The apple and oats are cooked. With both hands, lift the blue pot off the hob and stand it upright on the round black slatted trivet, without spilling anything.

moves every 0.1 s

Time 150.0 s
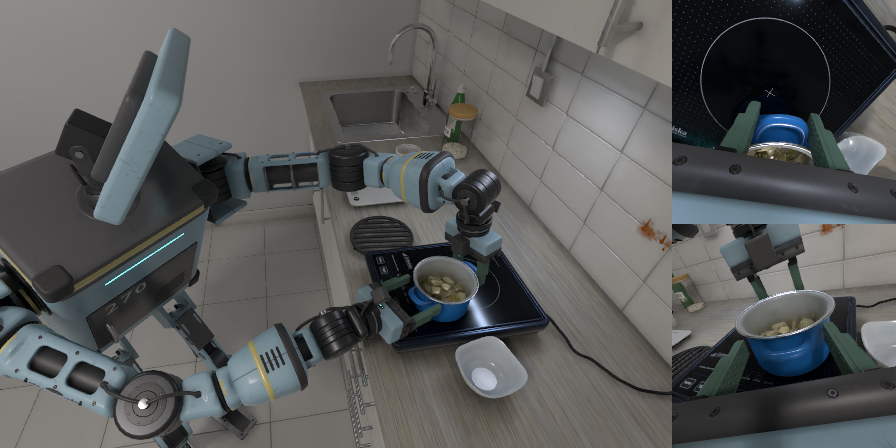C539 R543652381585511552553500415083e425650324 L572658401512599491552486416052e505619452

R499500499500500500460
R500500500500500500460
R500500500500500500460
R500499501500500499460
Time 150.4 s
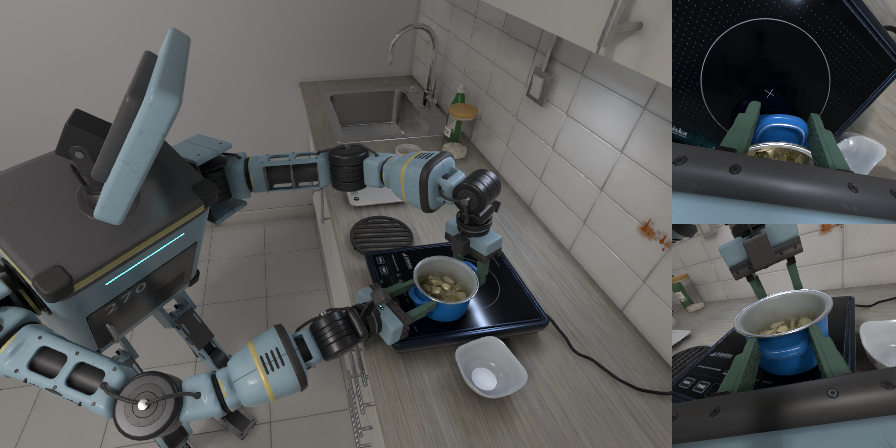C539 R543652381585511552552500415054e425650324 L572658401512599491552486416052e505619452

R499499501500500499490
R499499501500500500490
R500499501500500500490
hold
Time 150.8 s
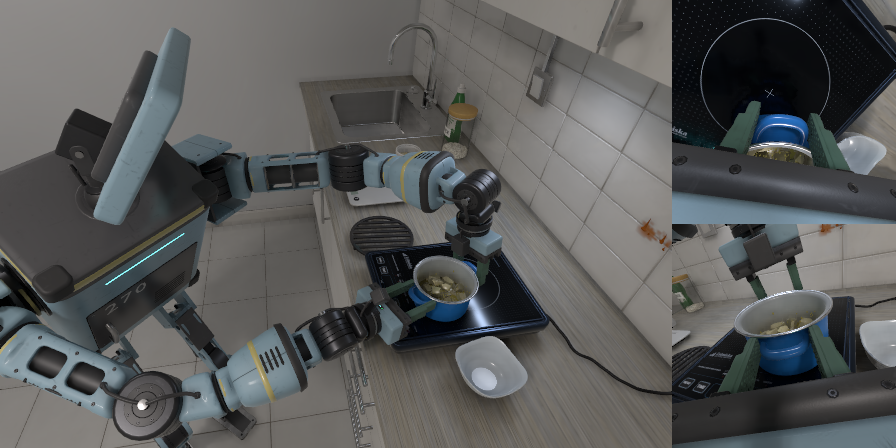C539 R543652381585510552552500415053e425650324 L572658401512599491552486416052e505620452

hold
hold
L499500500500500500500
hold
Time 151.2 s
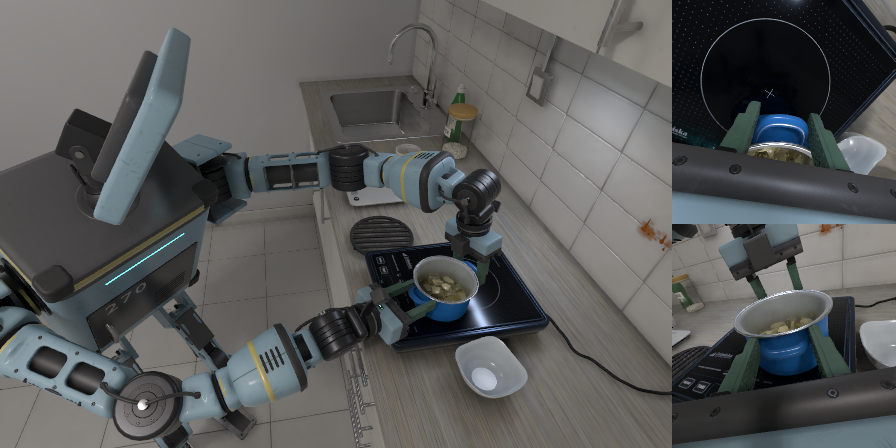C539 R543652381585510552552500415053e425650324 L572658401512599491552486416052e505620452

hold
hold
hold
hold
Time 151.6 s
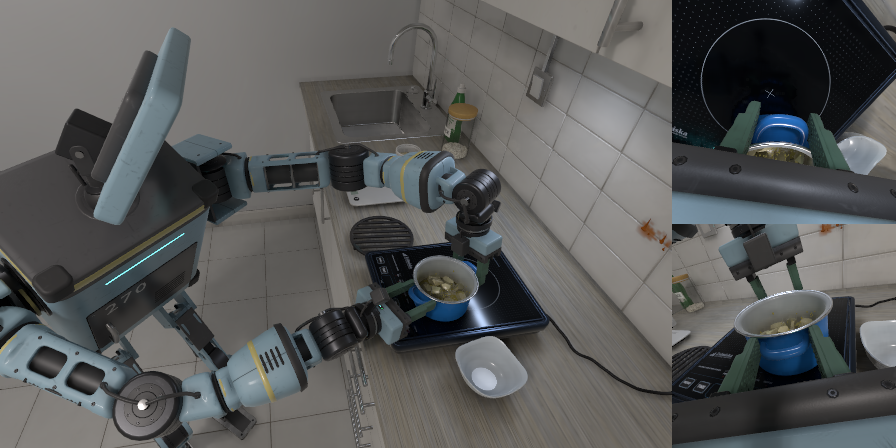C539 R543652381585510552552500415053e425650324 L572658401512599491552486416052e505620452

hold
hold
hold
hold
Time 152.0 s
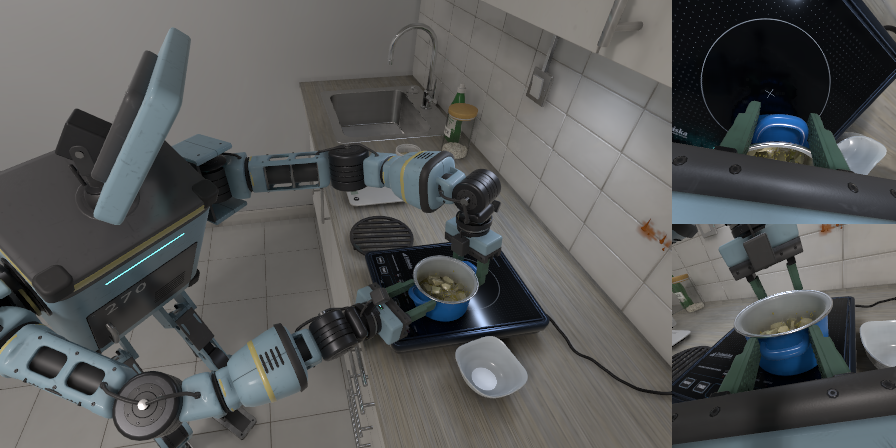C539 R543652381585510552552500415053e425650324 L572658401512599491552486416052e505620452

hold
hold
hold
hold
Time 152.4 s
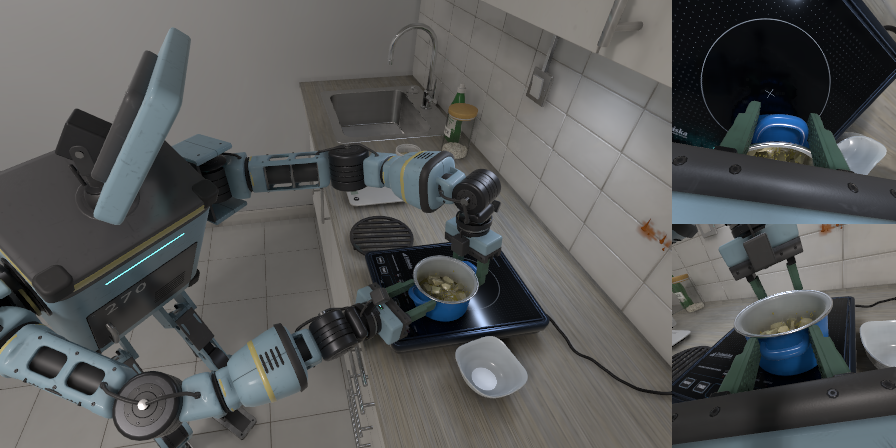C539 R543652381585510552552500415053e425650324 L572658401512599491552486416052e505620452

hold
hold
hold
hold
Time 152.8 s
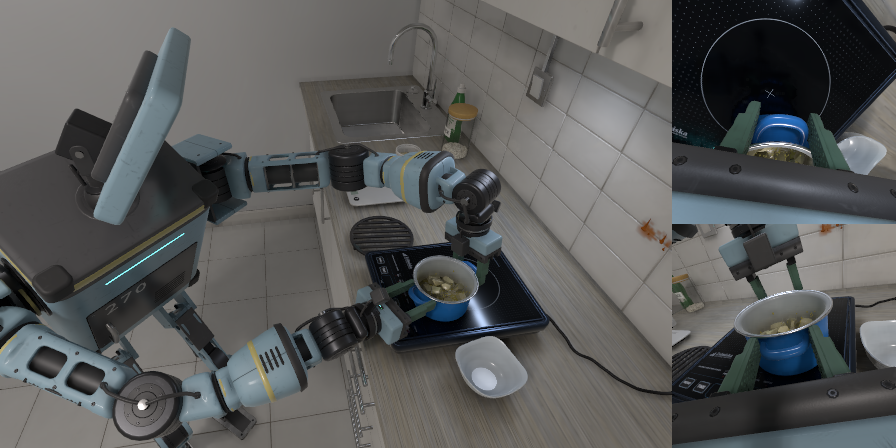C539 R543652381585510552552500415053e425650324 L572658401512599491552486416052e505620452

hold
hold
hold
hold
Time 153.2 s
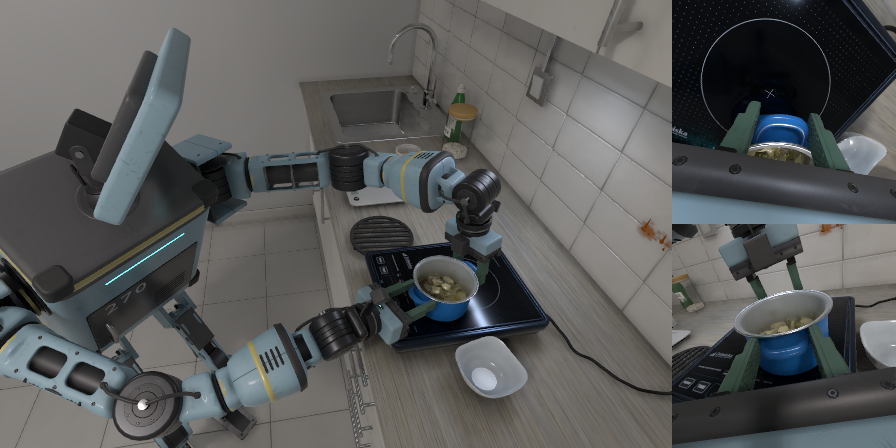C539 R543652381585510552552500415053e425650324 L572658401512599491552486416052e505620452

hold
hold
hold
hold
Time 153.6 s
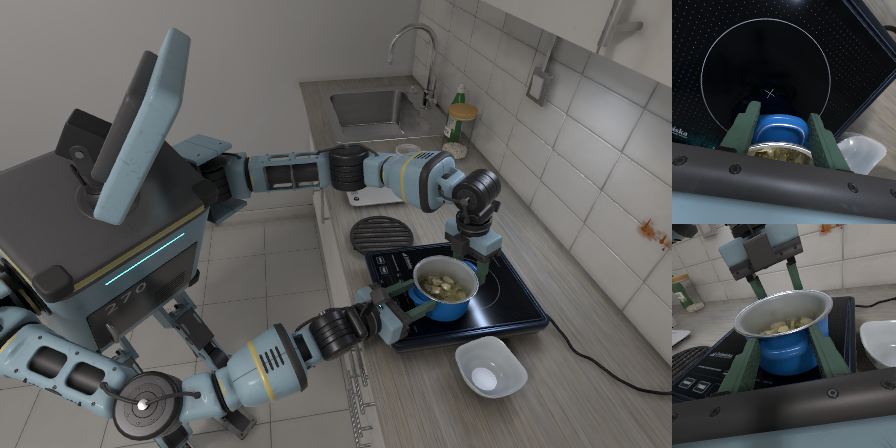C539 R543652381585510552552500415053e425650324 L572658401512599491552486416052e505620452

hold
hold
hold
hold
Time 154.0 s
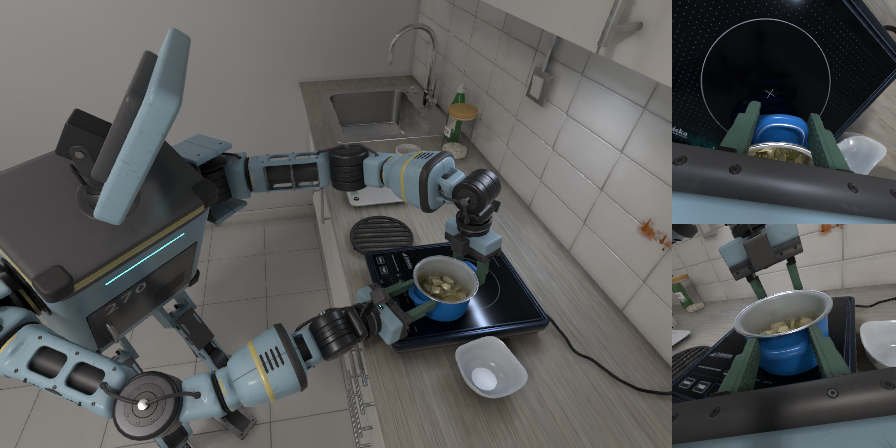C539 R543652381585510552552500415053e425650324 L572658401512599491552486416052e505620452

hold
hold
hold
hold
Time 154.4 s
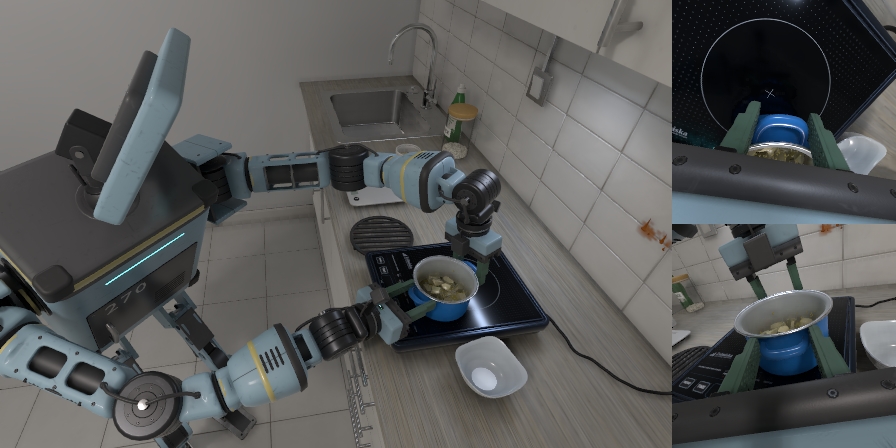C539 R543652381585510552552500415053e425650324 L572658401512599491552486416052e505620452

hold
hold
hold
hold
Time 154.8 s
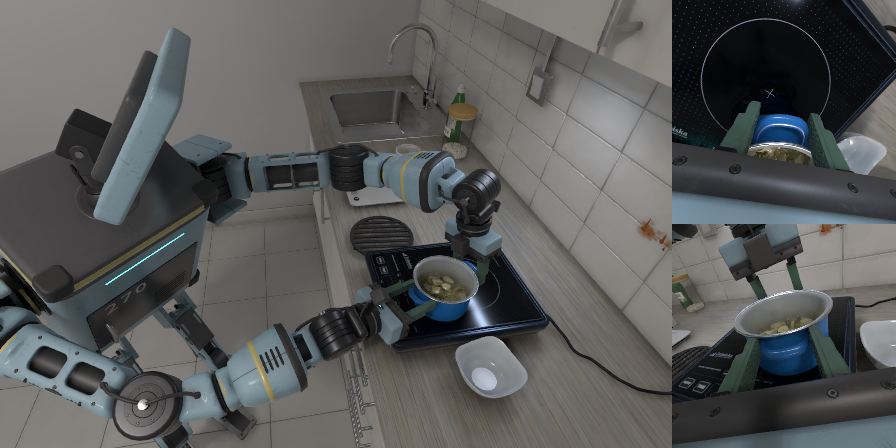C539 R543652381585510552552500415053e425650324 L572658401512599491552486416052e505620452

hold
hold
hold
hold
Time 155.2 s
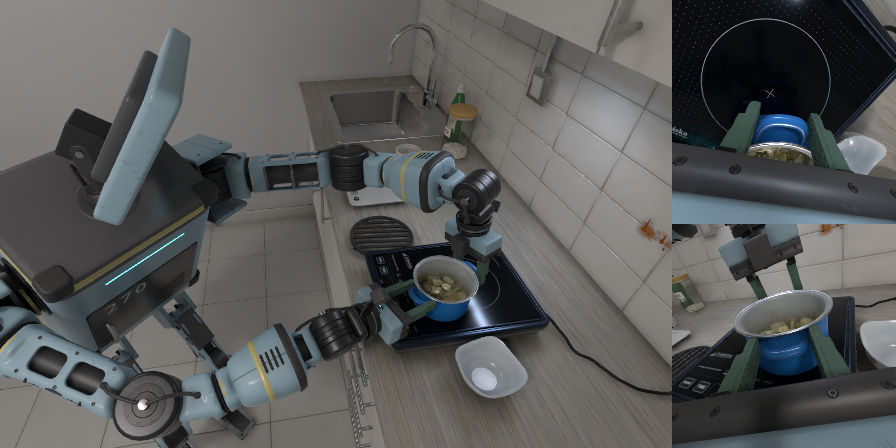C539 R543652381585510552552500415053e425650324 L572658401512599491552486416052e505620452

hold
hold
hold
hold
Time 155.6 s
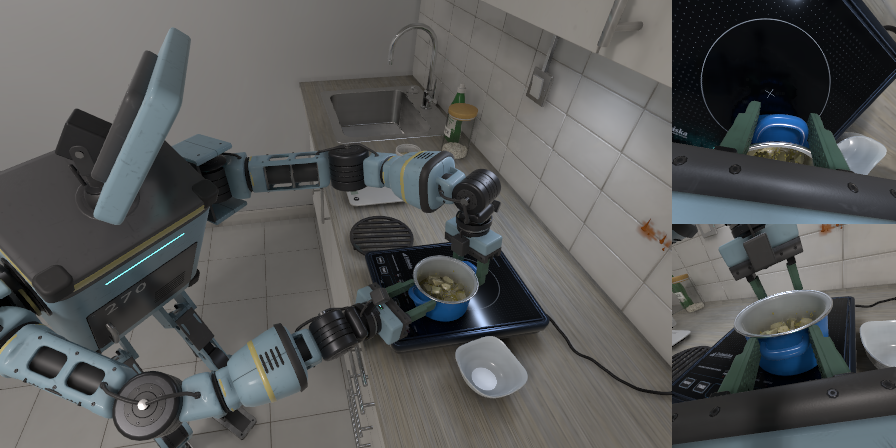C539 R543652381585510552552500415053e425650324 L572658401512599491552486416052e505620452

hold
hold
hold
hold
